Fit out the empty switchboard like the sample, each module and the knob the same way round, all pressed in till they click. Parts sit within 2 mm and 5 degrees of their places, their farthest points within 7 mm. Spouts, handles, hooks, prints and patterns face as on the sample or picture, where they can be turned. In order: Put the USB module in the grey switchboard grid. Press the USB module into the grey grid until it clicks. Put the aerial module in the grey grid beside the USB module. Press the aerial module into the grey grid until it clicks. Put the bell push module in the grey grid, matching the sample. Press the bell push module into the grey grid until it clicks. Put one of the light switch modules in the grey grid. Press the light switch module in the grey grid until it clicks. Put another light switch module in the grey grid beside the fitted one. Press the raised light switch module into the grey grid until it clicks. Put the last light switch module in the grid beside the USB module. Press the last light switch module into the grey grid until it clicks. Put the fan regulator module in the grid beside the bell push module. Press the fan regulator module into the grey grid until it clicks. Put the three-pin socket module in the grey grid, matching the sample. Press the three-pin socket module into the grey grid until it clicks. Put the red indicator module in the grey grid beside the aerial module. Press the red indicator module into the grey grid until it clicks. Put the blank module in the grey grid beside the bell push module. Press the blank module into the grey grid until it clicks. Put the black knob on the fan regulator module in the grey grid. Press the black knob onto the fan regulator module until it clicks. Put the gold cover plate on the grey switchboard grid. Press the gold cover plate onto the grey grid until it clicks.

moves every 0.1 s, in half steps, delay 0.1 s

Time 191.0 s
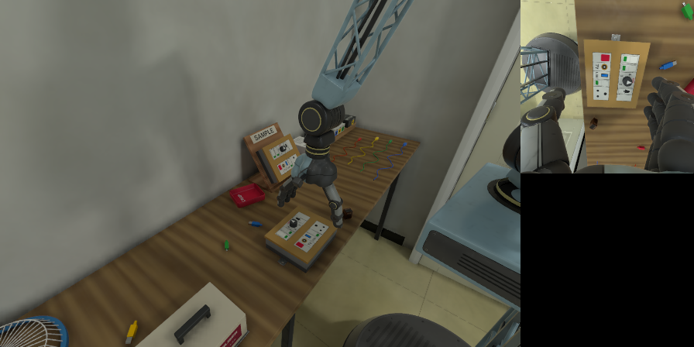C532 R536617392499600500425499566152t500411677i530587678m500587678r470587678e579446356

Rr500502500
R501496499
hold
hold
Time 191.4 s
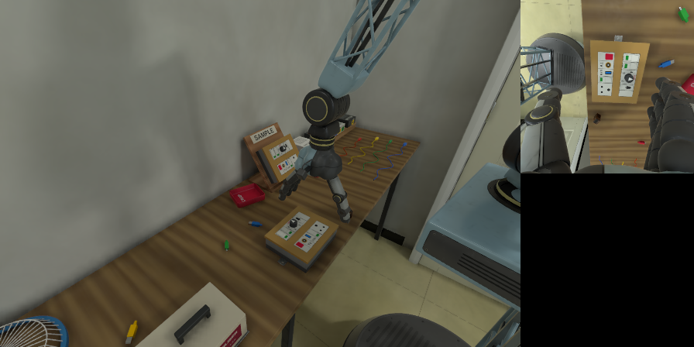C532 R538612391500600500425500566152t500407676i530591678m500591678r470591678e584444354

hold
hold
hold
hold
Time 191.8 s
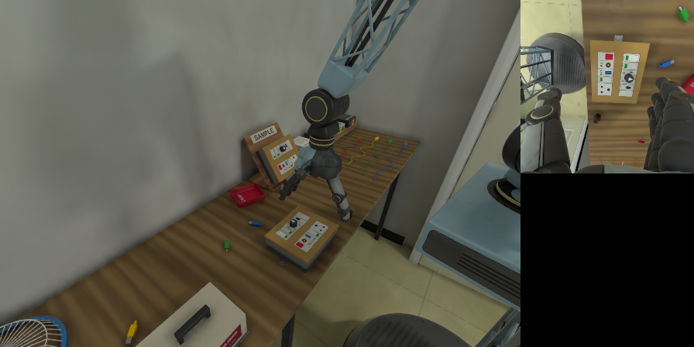C532 R538612391500600500425500566152t500407676i530591678m500591678r470591678e584444354

hold
hold
hold
hold
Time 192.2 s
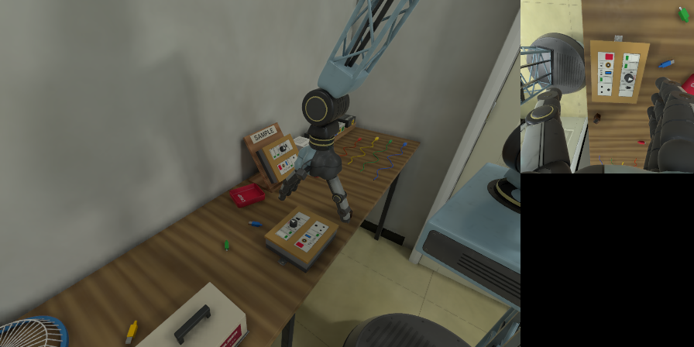C532 R538612391500600500425500566152t500407676i530591678m500591678r470591678e584444354

done
